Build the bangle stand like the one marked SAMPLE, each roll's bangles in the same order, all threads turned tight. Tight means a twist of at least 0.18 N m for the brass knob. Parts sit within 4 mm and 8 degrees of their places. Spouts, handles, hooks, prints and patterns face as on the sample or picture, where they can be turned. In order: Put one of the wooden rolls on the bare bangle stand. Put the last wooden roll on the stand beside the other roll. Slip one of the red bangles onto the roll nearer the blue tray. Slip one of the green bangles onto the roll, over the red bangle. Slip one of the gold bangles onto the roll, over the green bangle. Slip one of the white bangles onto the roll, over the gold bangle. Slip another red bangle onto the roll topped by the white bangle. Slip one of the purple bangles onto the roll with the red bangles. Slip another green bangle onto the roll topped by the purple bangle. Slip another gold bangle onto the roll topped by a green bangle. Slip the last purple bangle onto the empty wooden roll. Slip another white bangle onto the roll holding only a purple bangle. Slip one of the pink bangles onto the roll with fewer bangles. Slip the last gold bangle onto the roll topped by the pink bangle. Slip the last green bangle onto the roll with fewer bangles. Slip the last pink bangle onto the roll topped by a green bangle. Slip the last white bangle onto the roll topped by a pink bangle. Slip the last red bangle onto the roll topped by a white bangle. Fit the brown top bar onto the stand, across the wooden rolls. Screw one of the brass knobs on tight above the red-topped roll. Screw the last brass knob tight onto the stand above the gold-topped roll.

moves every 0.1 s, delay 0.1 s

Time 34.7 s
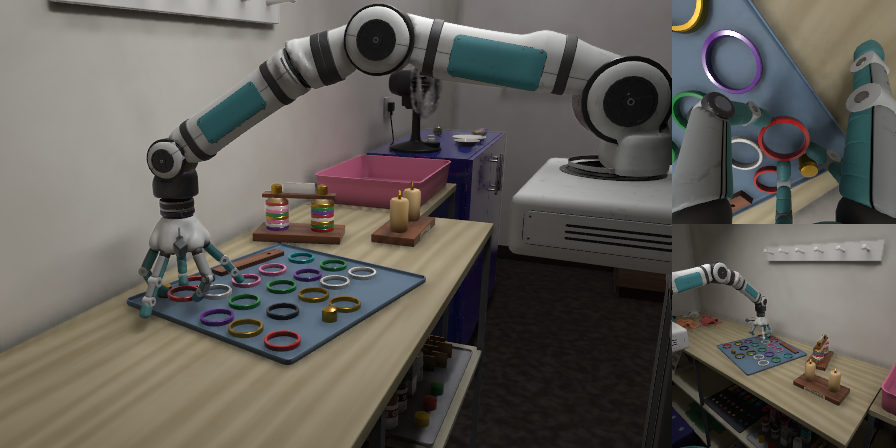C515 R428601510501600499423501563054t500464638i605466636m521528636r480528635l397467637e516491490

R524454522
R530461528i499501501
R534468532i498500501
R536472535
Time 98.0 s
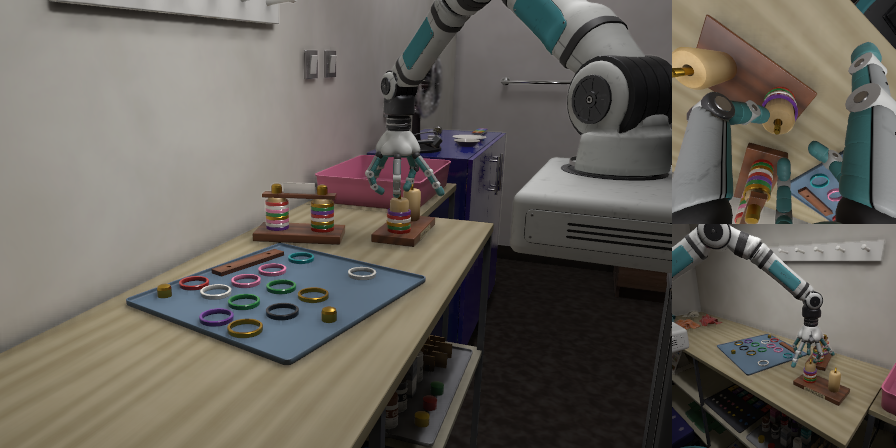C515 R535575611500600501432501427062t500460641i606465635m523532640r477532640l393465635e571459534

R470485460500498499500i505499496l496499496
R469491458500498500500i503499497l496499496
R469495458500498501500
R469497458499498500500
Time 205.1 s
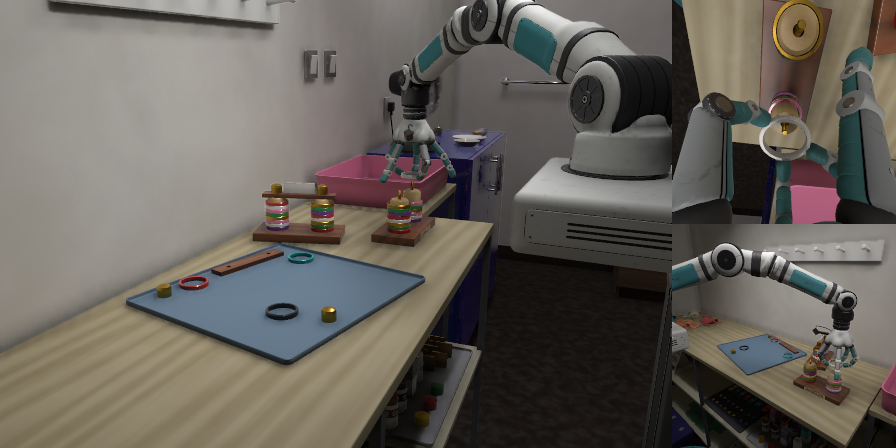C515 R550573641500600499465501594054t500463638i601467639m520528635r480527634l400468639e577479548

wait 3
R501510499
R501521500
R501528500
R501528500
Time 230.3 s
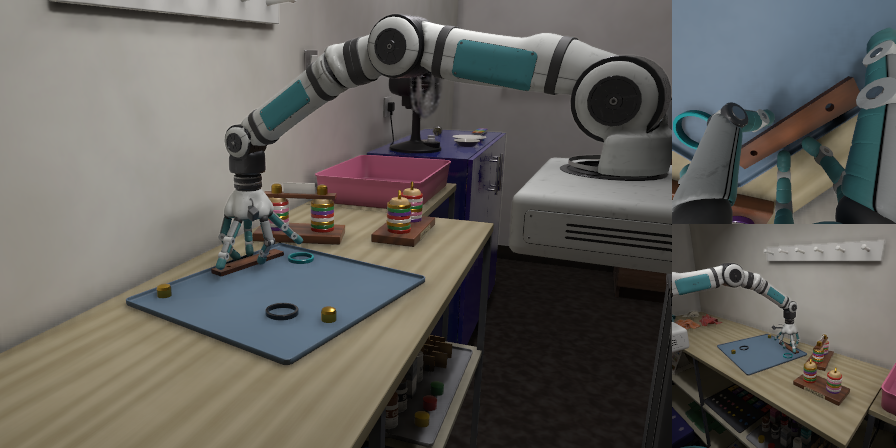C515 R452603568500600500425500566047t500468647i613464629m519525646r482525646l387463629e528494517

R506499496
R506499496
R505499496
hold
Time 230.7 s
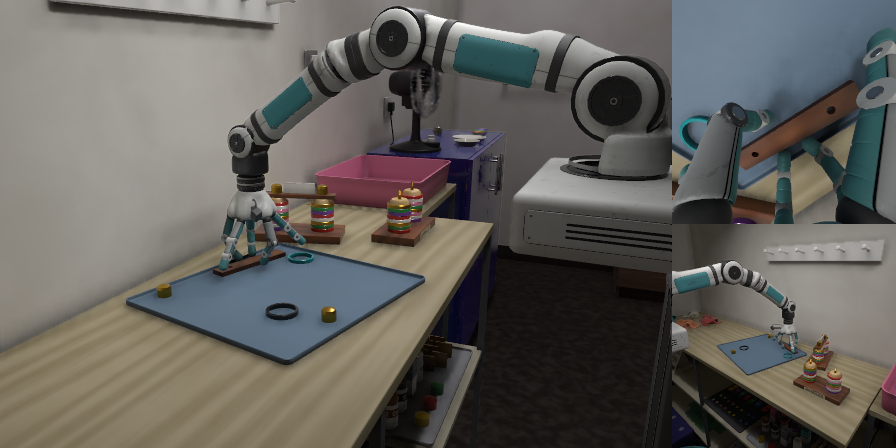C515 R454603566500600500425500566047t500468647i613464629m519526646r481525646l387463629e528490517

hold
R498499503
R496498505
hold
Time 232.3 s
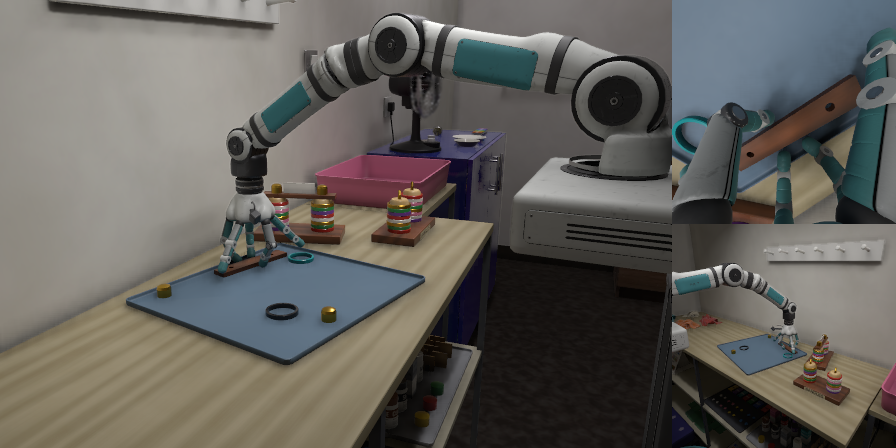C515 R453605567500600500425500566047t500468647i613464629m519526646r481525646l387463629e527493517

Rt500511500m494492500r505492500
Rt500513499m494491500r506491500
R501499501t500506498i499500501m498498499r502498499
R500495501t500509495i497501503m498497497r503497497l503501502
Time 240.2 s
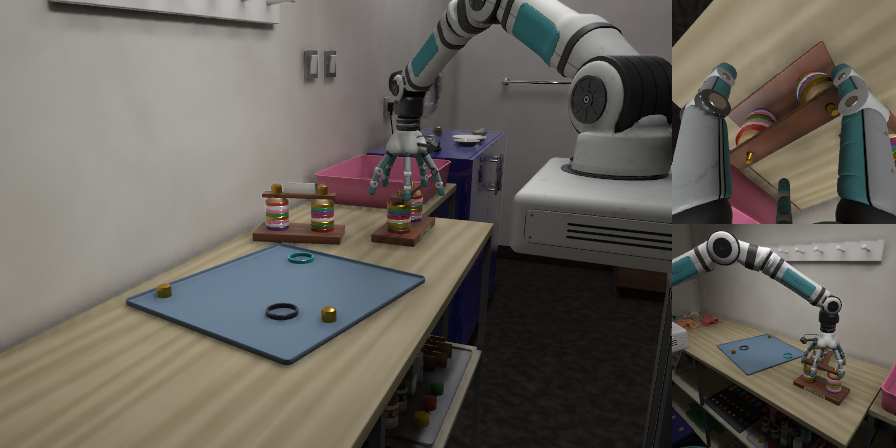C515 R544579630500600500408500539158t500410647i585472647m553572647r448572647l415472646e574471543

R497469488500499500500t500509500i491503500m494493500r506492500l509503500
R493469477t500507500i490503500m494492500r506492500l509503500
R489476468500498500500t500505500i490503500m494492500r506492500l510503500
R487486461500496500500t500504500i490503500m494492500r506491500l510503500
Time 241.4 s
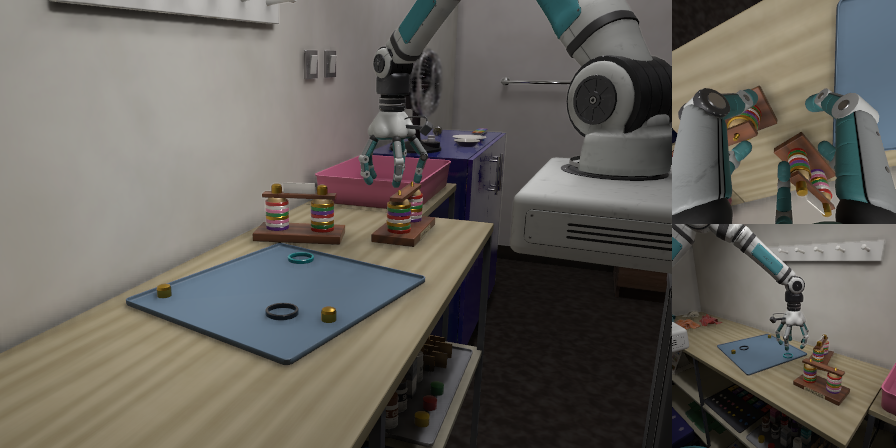C515 R529564590500600501401500515092t500441647i549484647m531543647r470541647l452485647e572443517

R486501458499490500500t500509500i489504500m493490500r507490500l511504500
R486501458500490500500t500510500i489504500m493490500r507490500l511504500
R487501458500491500500t500511500i489504500m493490500r507490500l511504500
R487502458499491500500t500511499i494502499m496495499r504495499l505502499
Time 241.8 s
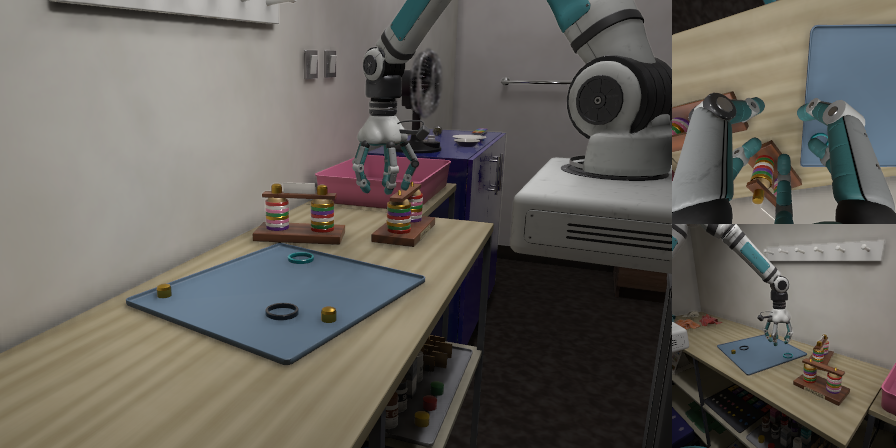C515 R522565572500600501400500500066t500452647i535489647m523531647r479530647l465489647e570438508

R487503458499490500500t500511499i494502499m496495499r503495499l505502499
R486503459500490501500t500511500m497496500l503501500
R486503459500490501500t500503500i499500500m499498500r501498500l501500500
R486504459499490500500t500508497i487504495m492488495r508489495l513504495
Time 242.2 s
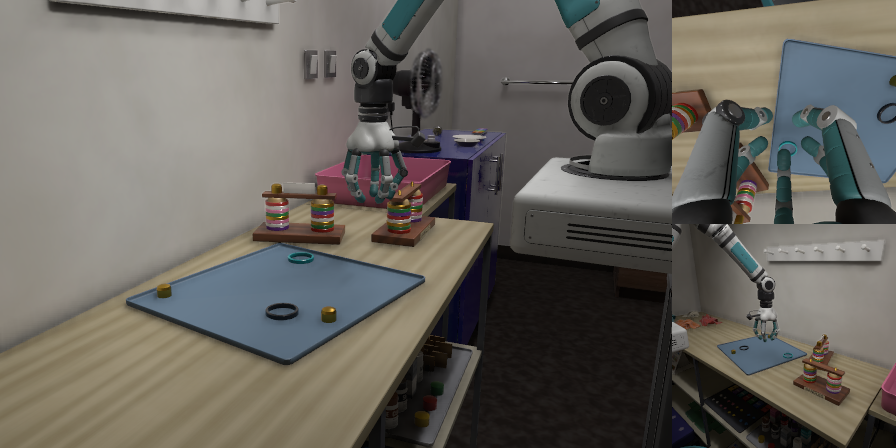C515 R516566554500600501401500485045t500466647i527491646m518524647r483523646l473491646e569435500

R487505459499490500500t500502500i499500500m499499500r501500500l501500500
R487506459500490500500t500503501r499502501
R487506459500490500500t500502500i498500500m499498499r501499500l502501500
R487507459499490500500t500512494i484505492m490486491r509487492l516505492
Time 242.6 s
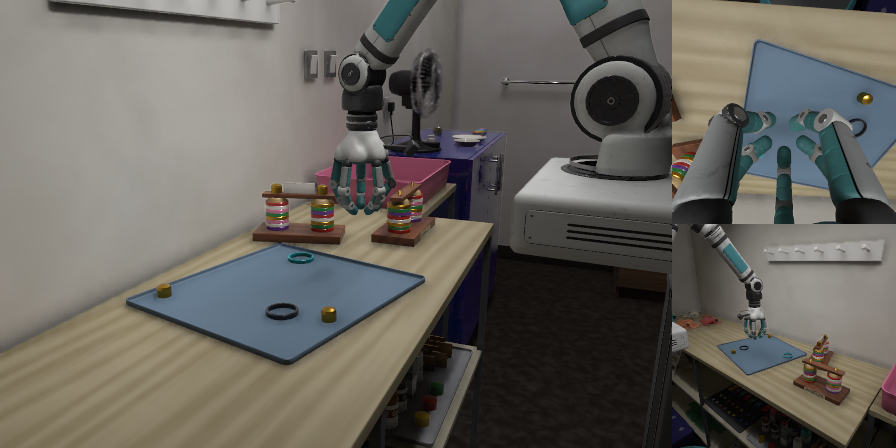C515 R510569536500600501404501471037t500471646i524492645m515520646r486520646l476492646e567434493

R487509460499491501500t500501500i502499501m501502501r498502501l498499501
R487511460499491501500
R487512460499490500500
R487514461500490500500
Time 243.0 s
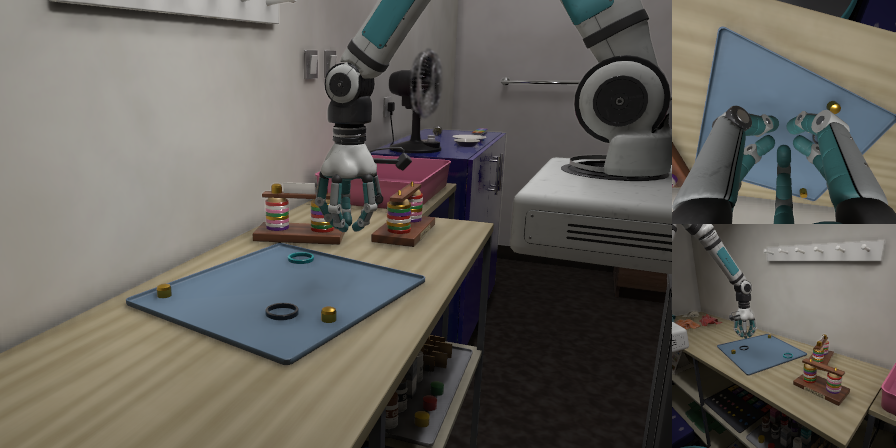C515 R503573518500600500410500457031t500475645i521493645m513518645r487518645l479493645e563434488

R488517463500491501500
R489520465499493501500l499500500
R490525469499495500500i501500500
R492530474500496500500
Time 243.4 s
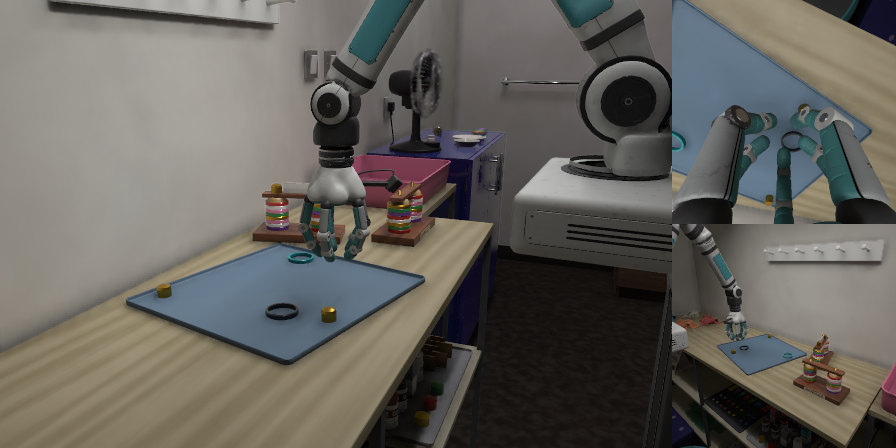C515 R497581502500600500416500446038t500473646i525491646m516522647r484522647l474492647e556437483

R495530483
R498525491
R500517497499500501500
R501510499
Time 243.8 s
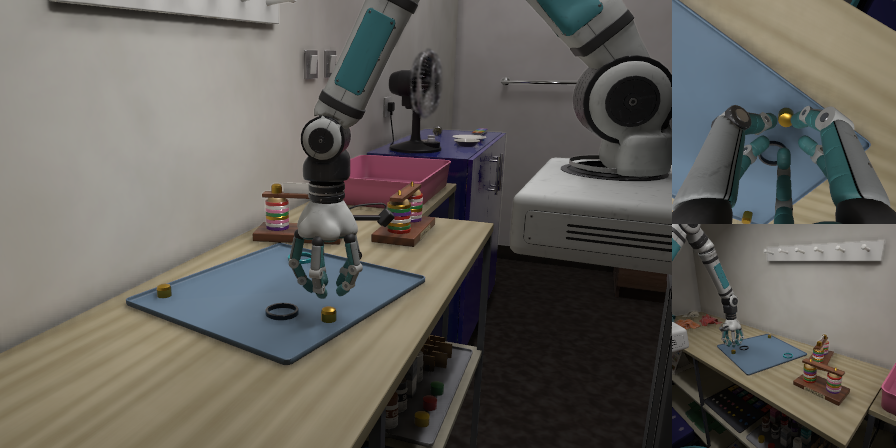C515 R494593493501600501418501443038t500473646i526491646m516522647r484522647l474492646e545443482

R502505501
hold
hold
hold
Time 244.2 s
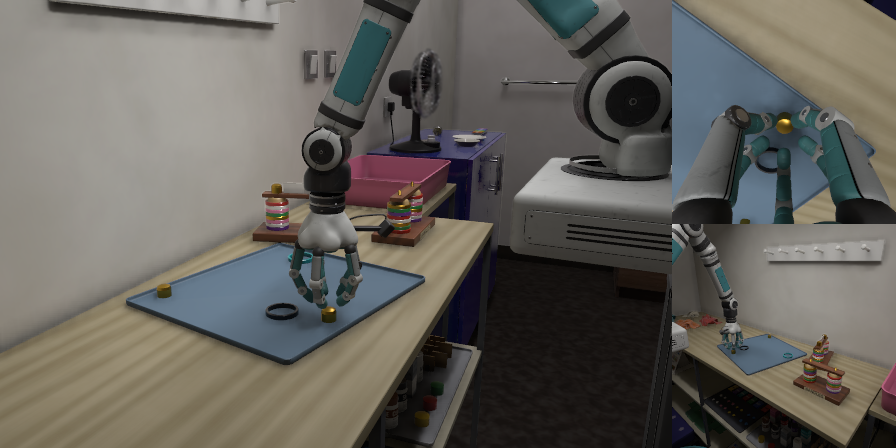C515 R494597493500600500418500443038t500473646i526491646m516522647r484522647l474492646e543445482

hold
hold
R502499501
R502499502
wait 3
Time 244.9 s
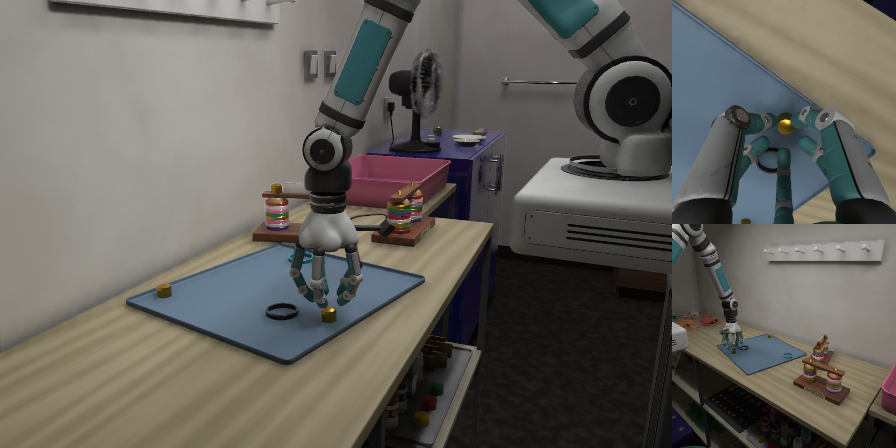C515 R494596494500600500418500443038t500473646i526491646m516522647r484522647l474492646e544445482

hold
R501500500
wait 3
R502503499
R502508498
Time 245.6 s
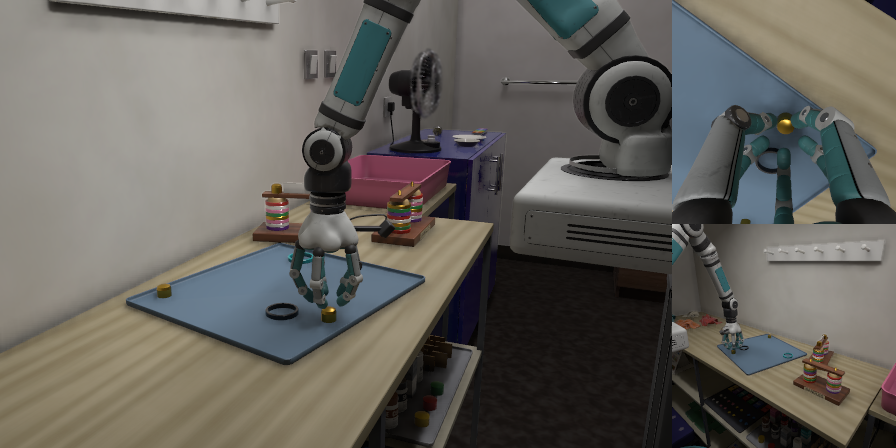C515 R494597494500600500418500443038t500473646i526491646m516522647r484522647l474492646e543445482

R501511499
R501511500
R501509501
R502507500
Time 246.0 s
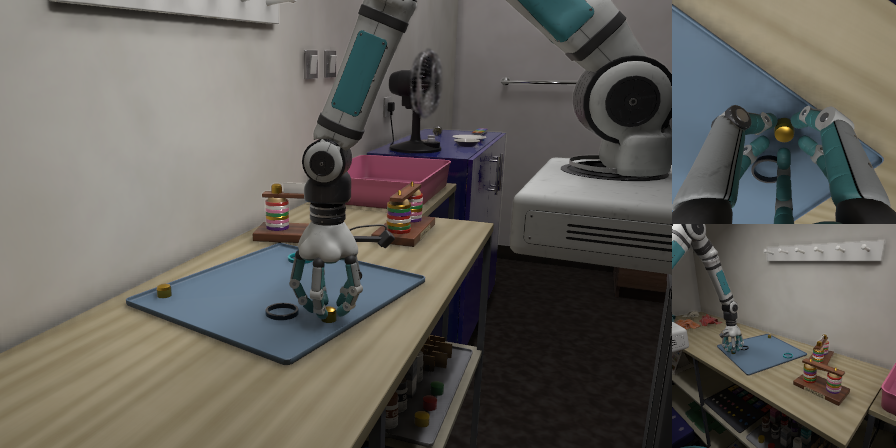C515 R494602493500600500418500443038t500473646i526491646m516522647r484522647l474492646e540448483

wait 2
R501499501
hold
Rt500501500i499501500m499498500r501499500l501500500
Rt500504500i495502500m497495500r503496500l505502500
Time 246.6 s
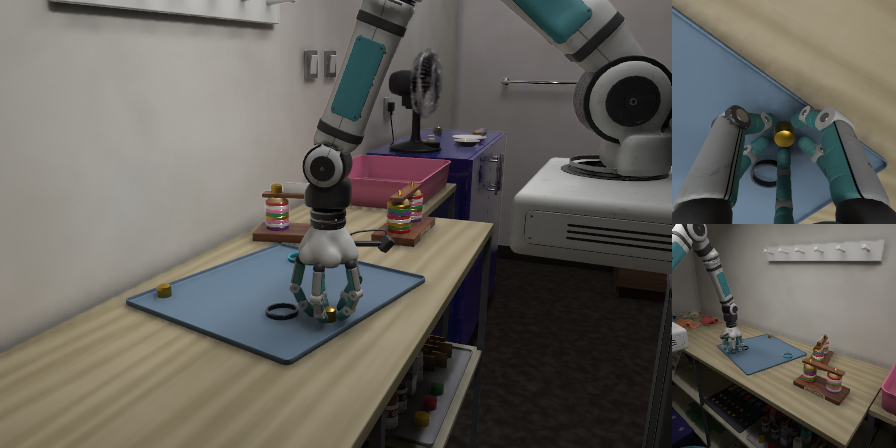C515 R494603493500600500418500443038t500473646i526491646m516522647r484522647l474492646e539449483

Rt500508500i492503500l508503500
Rt500504500i495501500m497495500r503496500l505502500
Rt500504500i495501500m496495500r503496500l505502500
Rt500504500i496501500r503496500l504501500
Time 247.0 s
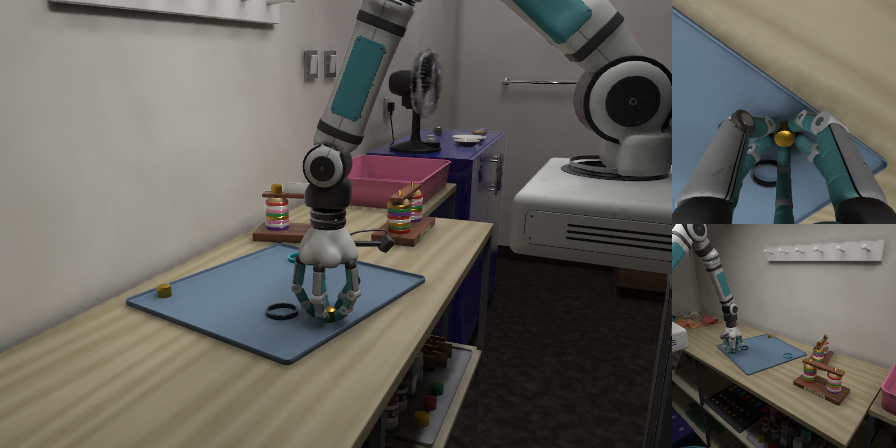C515 R494603493500600500418500443028t500479646i520494647m513518647r487518647l480494647e539449483

Rt500502499i496501498m497497497r502497498l504501498
Rt500505497i492503495m495493494r504494495l508502495
Ri492503495
Rr504495497
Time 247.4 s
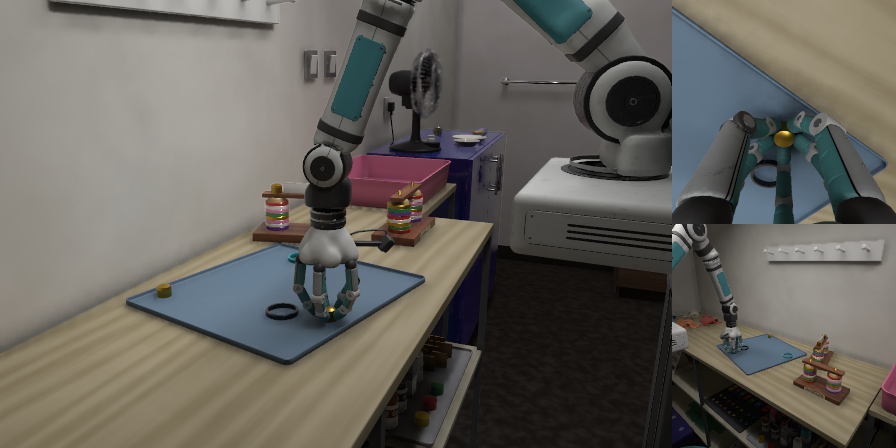C515 R494603493500600500418500443023t500480646i519494646m511516646r488515646l482494646e539449483

R502497500m496493497r504496498
R502487500
R502475502
R504463509500499500500
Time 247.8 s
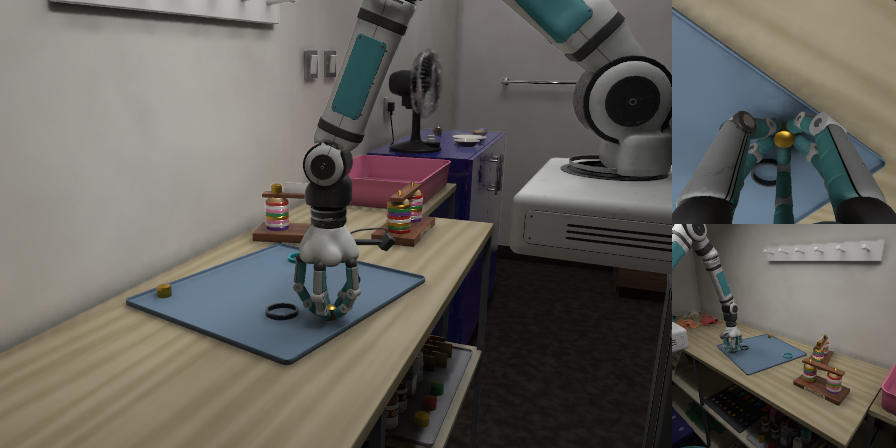C515 R494601493500600500418500443023t500481646i518494646m511516646r488515646l482494646e540448483

R506456517500498500500
R510456527500496500500t500506497i491503495m494492495r505494496l509503495
R513461535500493500500i490503494m494491494r506493495l510504494
R515468541500491500500t500507496i489504494m493490494r506492495l511504494
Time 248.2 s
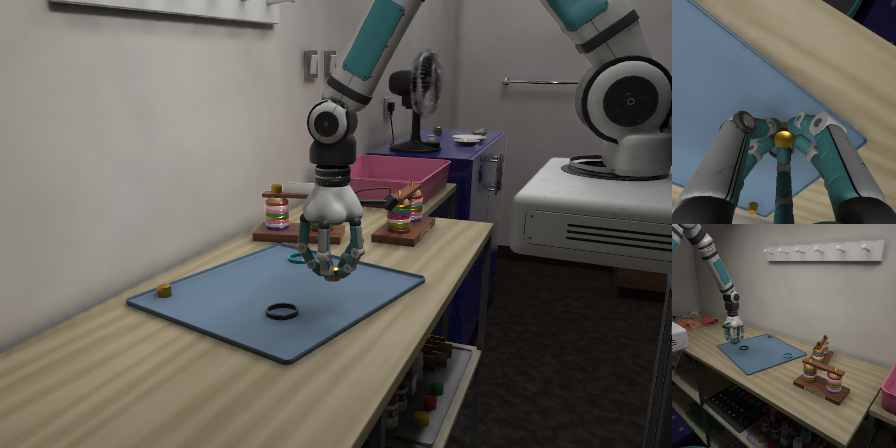C515 R497584500500600500420500440023t500481646i518494646m511516646r489515646l482494646e553438483

R516473544500490500500l511503495
R517477546500489499500i490504495r505493496
R518481547501489499500
R519484548501489500500
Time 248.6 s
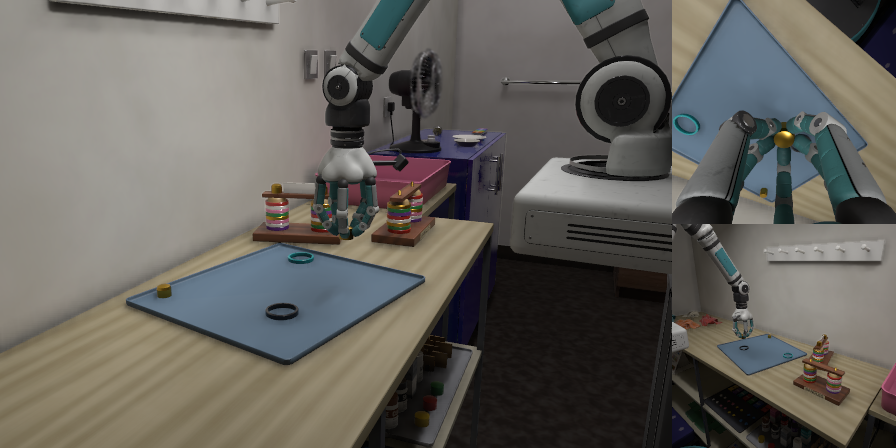C515 R503572518500600499430499429022t500481645i518494646m511515646r489515645l482495646e564433488

R519486549500489500500
R518487550500489500500
R519489550501489500500
R519491550501489500500
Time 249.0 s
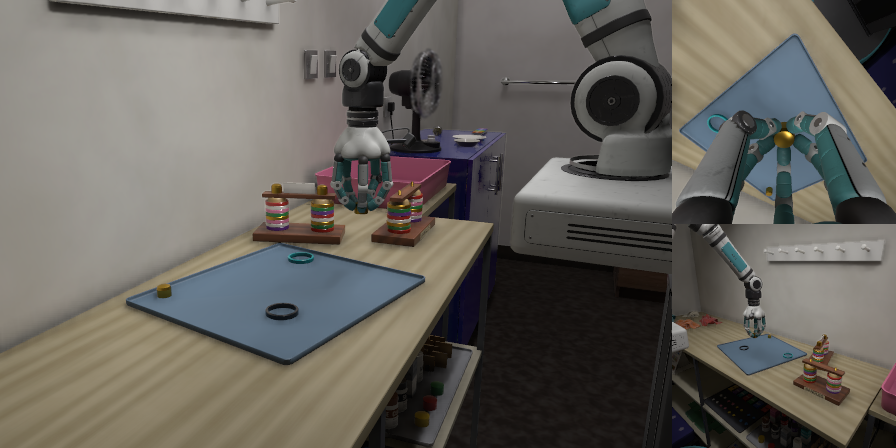C515 R511566539500600499443499418022t500481645i518494646m511515646r489515645l482495646e569433494

R519492549501489500500
R518493549501489500500
R518493550501489500500
R519495550500489499500
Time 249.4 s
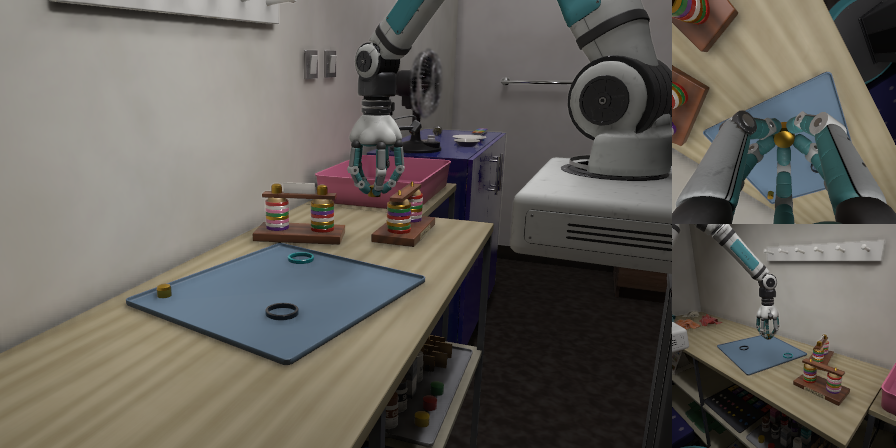C515 R519563561499600500457499410022t500481645i518494646m511515646r489515645l482495646e571435502

R519495550500489500500
R519496550501489500500
R519496550501489500500
R518497550501489500500
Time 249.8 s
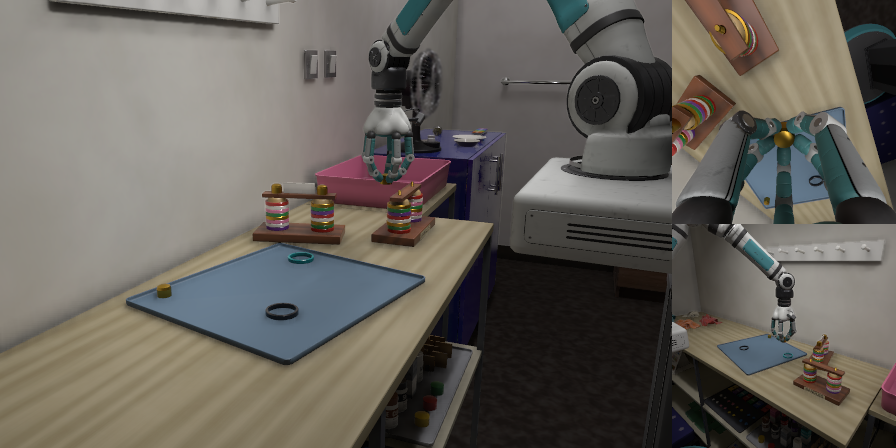C515 R527561583500600499473499404022t500481645i518494646m511515646r489515645l482495646e572440513

R518497550501489500500
R519498549501489500500
R519498549500489500500
R519499549500489500500i490505495m494491495l512503494
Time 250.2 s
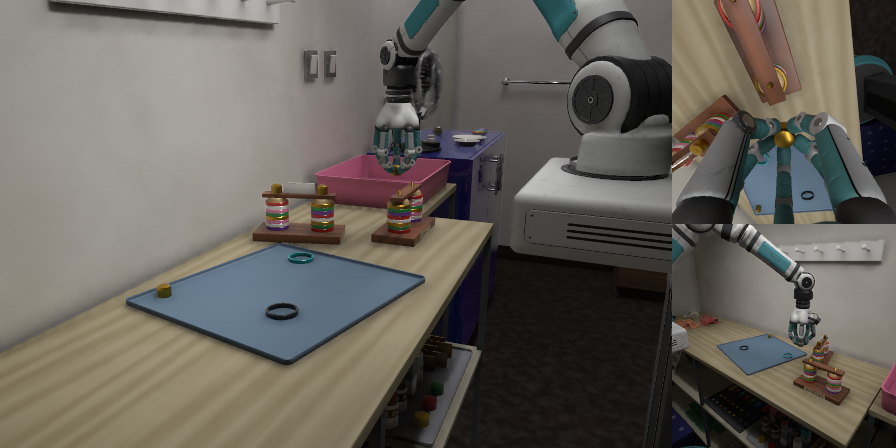C515 R535560605500600500489500401022t500481645i518494646m511515646r489515645l482495646e574448524

R518500549501490500500
R518504548501493500500
R517508545501495500500
R514515536
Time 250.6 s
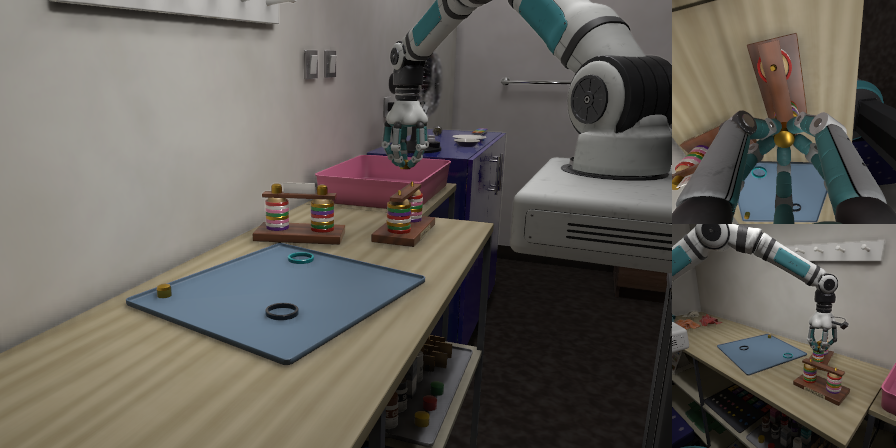C515 R543561627500600499504499400022t500481645i518494646m511516646r489515645l482495646e575461538

R509519524501499500500
R504516511
R501510503
R500504499
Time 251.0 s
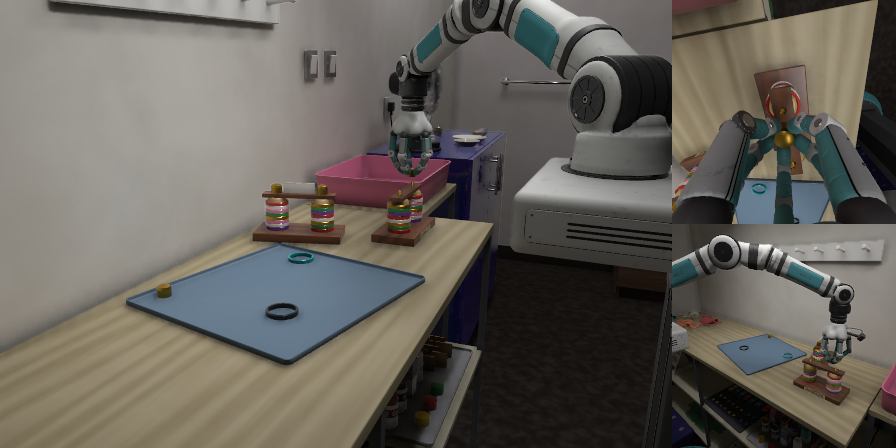C515 R548569638500600499506499400022t500481645i518494646m511516646r489515645l482495646e576474546

R501501498
hold
hold
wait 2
R500498497i489505494r505494497
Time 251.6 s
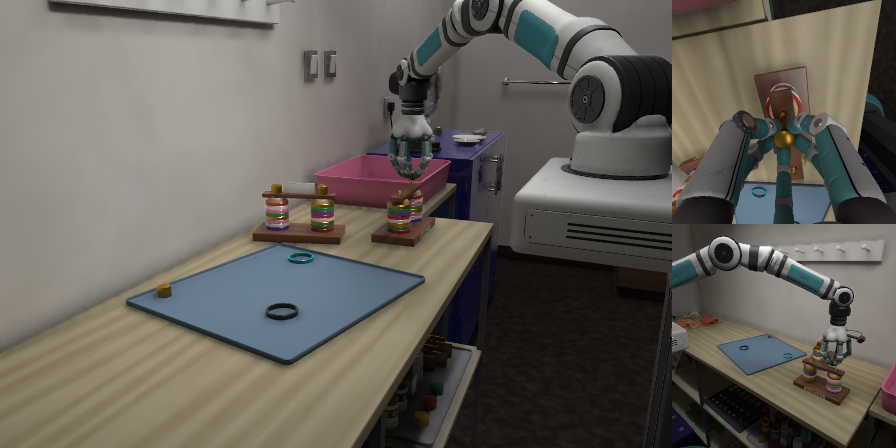C515 R548570639500600500506500400022t500481645i518494646m511516646r489515645l482495646e576475546

R499498497
hold
R500499498
hold
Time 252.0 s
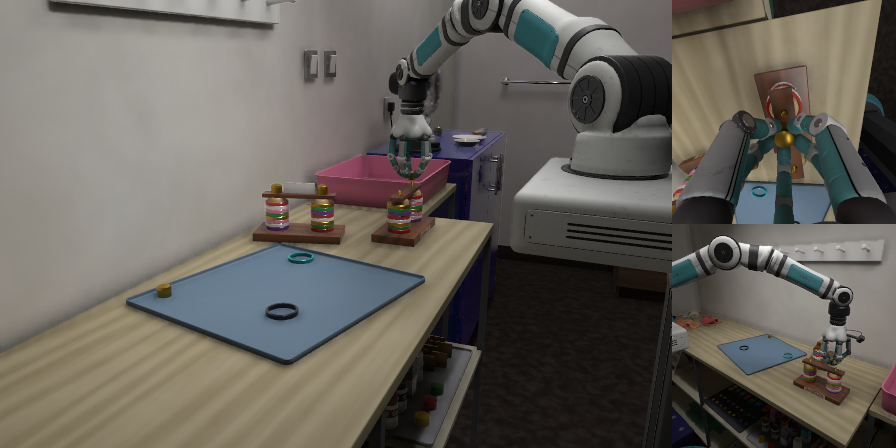C515 R547570638500600500506500400022t500481645i518494646m511516646r489515646l482495646e576474546

hold
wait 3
R503499504
R506500508
R506502507
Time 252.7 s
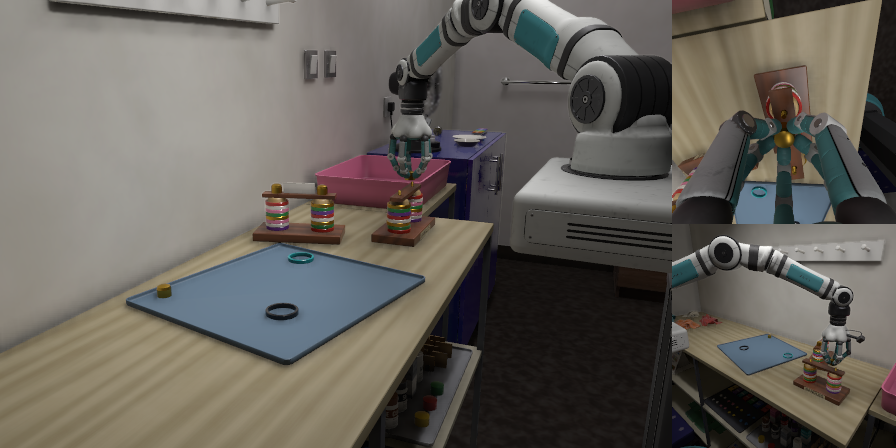C515 R548570639500600500506500400022t500481645i518494646m511516646r489516646l482495646e576475546

R504501504
R502500501
hold
Rt500506497m494490494r506494495l512504493
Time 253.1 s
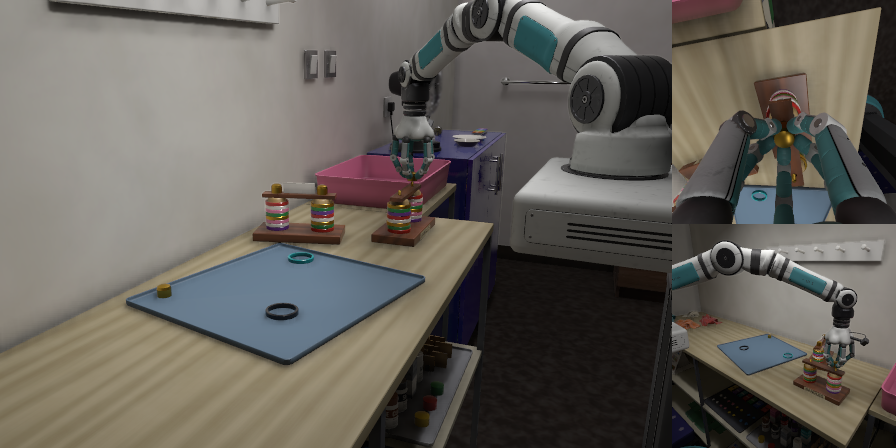C515 R549571641500600500506500400022t500481645i518494646m511516646r489516646l482495646e577478548

hold
R500499499
R500500499
R500501499
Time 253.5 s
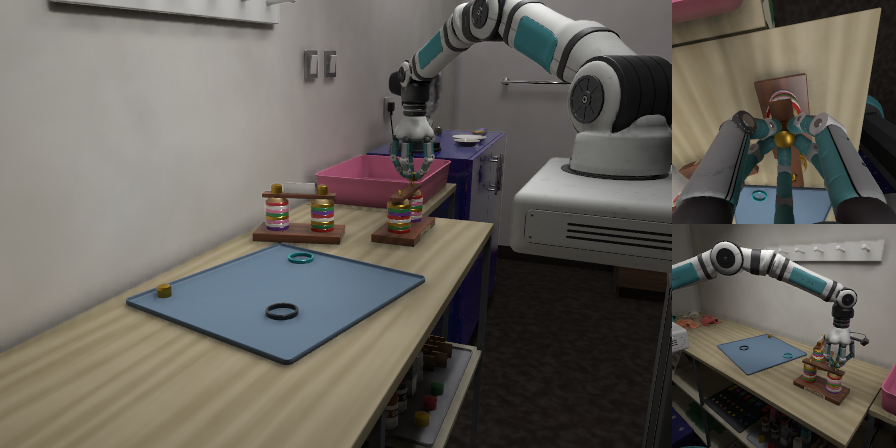C515 R549571641500600500506500400022t500481645i518494646m512516646r489516645l482495646e577478548

R500502499
R501504499
R501504498
R501504498
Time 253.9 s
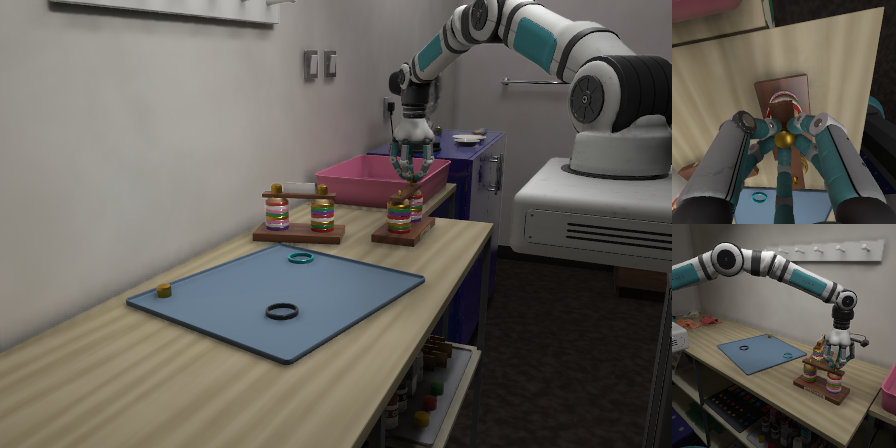C515 R549573642500600500506500400022t500481645i518494646m512516646r489516645l483495646e577479548

R500502498r505494497l512502494
hold
hold
R500500498500522500500
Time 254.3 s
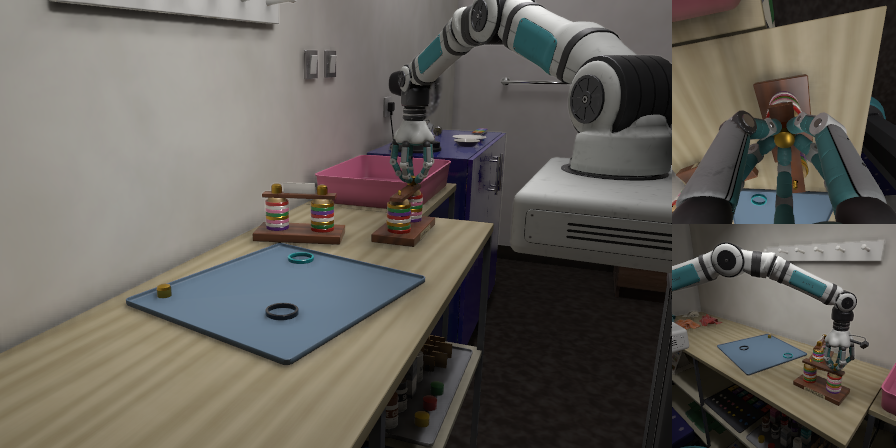C515 R549574642500600500506500400022t500482645i518494646m512516646r489516646l482495646e577480548

R500500498500544500500
R500500498500553500500
R501500498500554500500
R500500498500554500500
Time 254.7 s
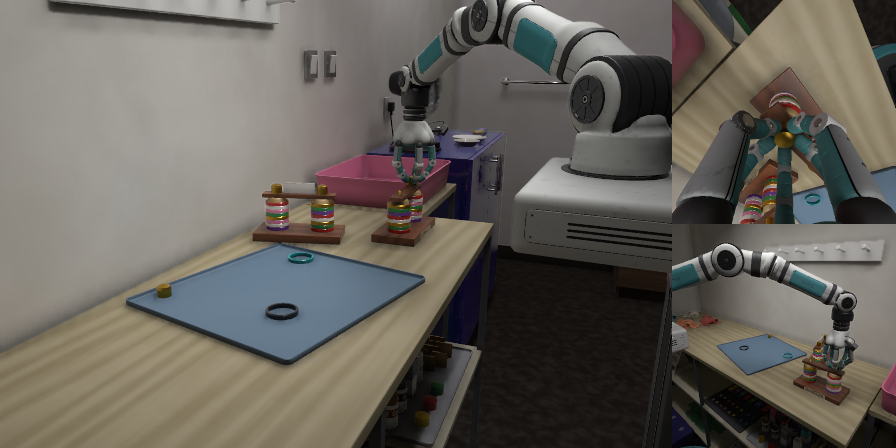C515 R549574642500600500448500415022t500481645i518494646m512516646r489516646l482495646e577480548

R500500498500553500500
R500500498500553500500
R500500498500553501500i489506493r504493496
R500500498500553501500
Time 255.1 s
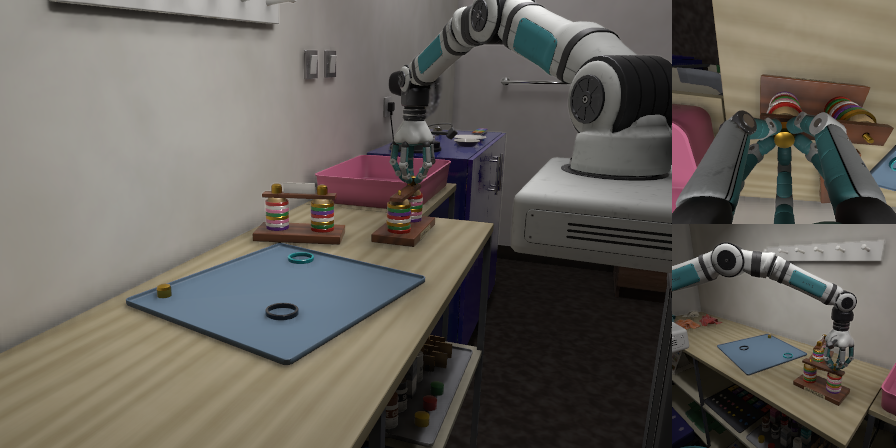C515 R550574642500600500403500477022t500481645i518494646m512515646r489516646l482495646e577480548

R500500498500554500500
R500500498500554500500
R500500498500553500500t500505498m493491495l512502493
R500500498500553500500
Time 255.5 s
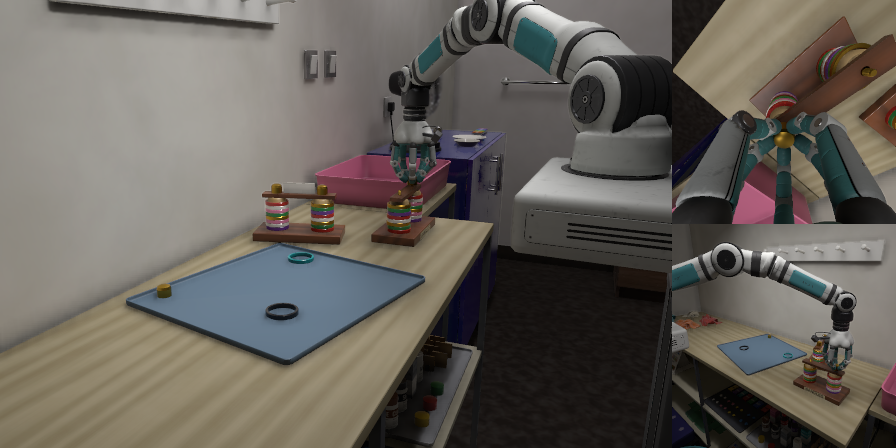C515 R550574642500600500416500554022t500481645i518494645m512516646r489516646l482495646e577479548

R500500498500553500500
R500500498500553501500
R500500498500553501500
R500500499500553500500
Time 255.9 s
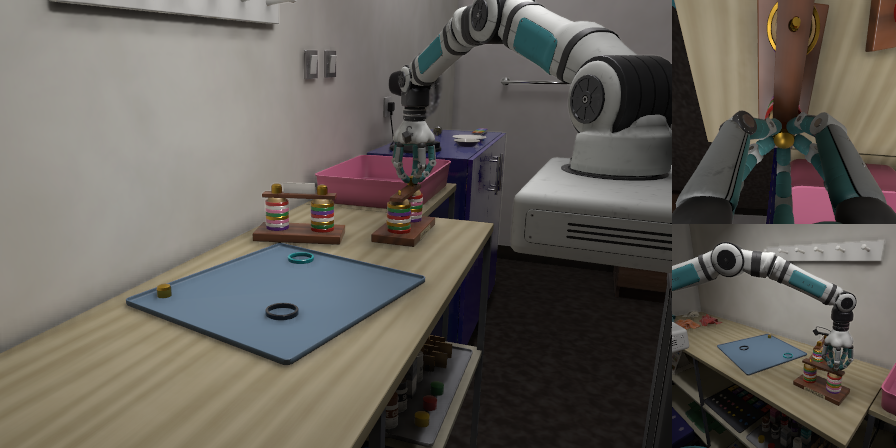C515 R550574641500600500479500598022t500481645i518495645m511516646r488515646l482495645e577479548

R500500499500553500500
R500500498500553500500
R500500498500553500500
R500500498500553500500
